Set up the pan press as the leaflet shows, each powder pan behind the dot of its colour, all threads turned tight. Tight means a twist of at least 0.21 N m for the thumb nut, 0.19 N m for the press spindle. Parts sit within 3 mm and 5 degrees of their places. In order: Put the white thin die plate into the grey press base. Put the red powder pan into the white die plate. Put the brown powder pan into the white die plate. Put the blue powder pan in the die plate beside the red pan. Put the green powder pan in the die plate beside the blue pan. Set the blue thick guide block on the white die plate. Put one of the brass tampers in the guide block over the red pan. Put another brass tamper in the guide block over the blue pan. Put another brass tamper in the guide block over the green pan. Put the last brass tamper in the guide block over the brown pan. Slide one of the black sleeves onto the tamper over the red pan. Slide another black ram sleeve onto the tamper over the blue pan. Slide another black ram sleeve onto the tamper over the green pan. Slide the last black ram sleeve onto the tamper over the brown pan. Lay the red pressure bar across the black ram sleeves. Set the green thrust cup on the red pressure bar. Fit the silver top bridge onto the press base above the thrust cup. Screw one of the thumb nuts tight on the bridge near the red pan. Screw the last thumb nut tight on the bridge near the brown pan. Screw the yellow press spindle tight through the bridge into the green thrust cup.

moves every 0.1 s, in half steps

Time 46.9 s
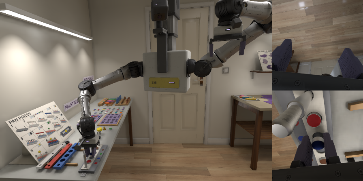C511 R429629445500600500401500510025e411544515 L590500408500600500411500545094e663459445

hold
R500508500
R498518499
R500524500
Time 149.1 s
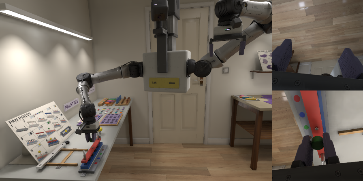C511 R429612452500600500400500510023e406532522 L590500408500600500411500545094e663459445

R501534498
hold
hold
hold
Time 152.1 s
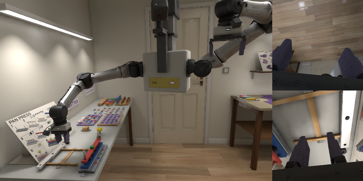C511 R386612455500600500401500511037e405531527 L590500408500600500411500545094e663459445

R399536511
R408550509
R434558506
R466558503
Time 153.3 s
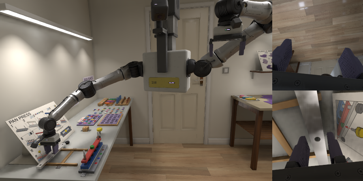C511 R366630458500600500401500511037e411545514 L590500408500600500411500545094e663458445

R501532498
R500518500
R500506500
hold
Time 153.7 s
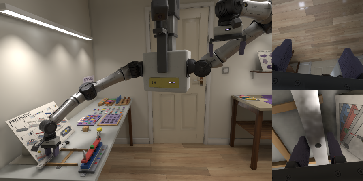C511 R366635458500600500401500511037e413548511 L590500408500600500411500545094e663458445

hold
R500500500502500501481
hold
R500500500500500500500
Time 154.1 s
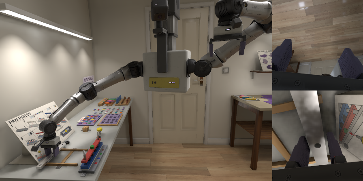C511 R366635458500600501401500511037e413548511 L590500408500600500411500545094e663458445

R500500500
hold
hold
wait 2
R500496500
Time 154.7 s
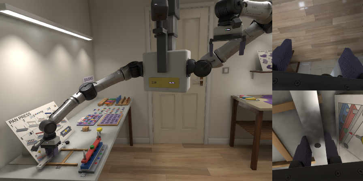C511 R366635458500600500401500511028e413548511 L590500408500600500411500545094e663458445

R502480499
R507458498
R526438497e468444545
R547428495
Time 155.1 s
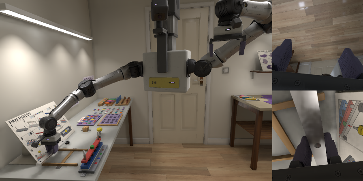C511 R369627457500600500401500511028e409542516 L590500408500600500411500545094e663459445

R568430494
R579436491
R588444492
R590448490
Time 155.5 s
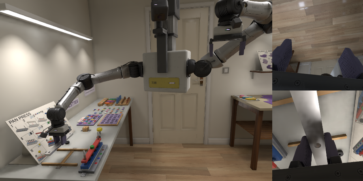C511 R385614456500600500401500511028e405532526 L590500408500600500411500545094e663459445

R592452491500498500500e493472517
R595454488e495474509
R595458490e497480503
R596462490e499486498
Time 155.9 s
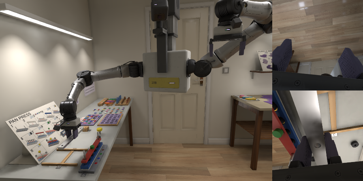C511 R402605454499600500401499511028e404526529 L590500408500600500411500545094e663459445

R599468489e500492492
R599476489501498498500e502494478
R586496489
R569514493
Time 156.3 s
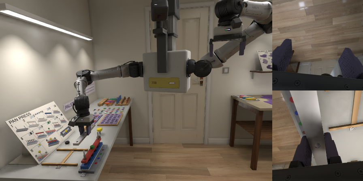C511 R424600452500600500400500510028e404525526 L591500408500600500411500545094e663459445

R541532495
R517538499
R502526501
R500510500
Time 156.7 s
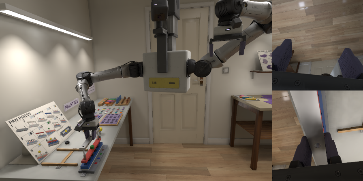C511 R429606451500600500400500510028e405529523 L590500408500600500411500545094e663459445

hold
R500498500
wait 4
R498498499
hold
hold
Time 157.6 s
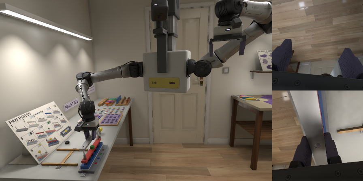C511 R429607451500600500400500510028e405529523 L590500408500600500411500545094e663459445

R500498500
R500502500
R500512500
R502518501
R502518501
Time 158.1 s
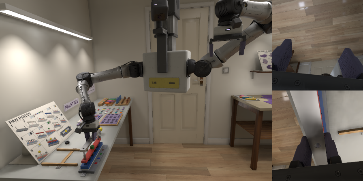C511 R430609451500600500400500510028e405530522 L590500408500600500411500545094e663459445

R499512502
hold
hold
hold
R499510498
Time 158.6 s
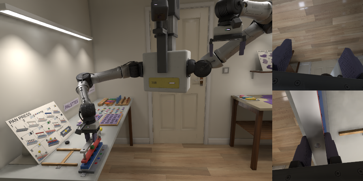C511 R429611451500600500400500510028e406531522 L590500408500600500411500545094e663459445

R499522498
R500522500
R500514500
R500508500
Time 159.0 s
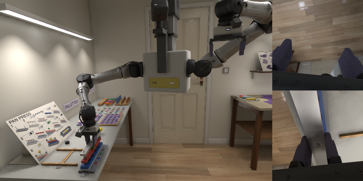C511 R429615451500600500400500510028e406533521 L590500408500600500411500545094e663459445

hold
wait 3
R500500500500500500514
hold
hold
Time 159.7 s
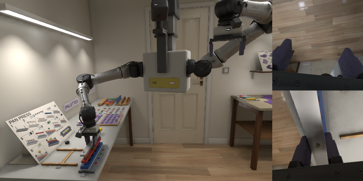C511 R429615451500600500400500510035e406533521 L590500408500600500411500545094e663459445

hold
hold
hold
R499488502
R499468502500498500500
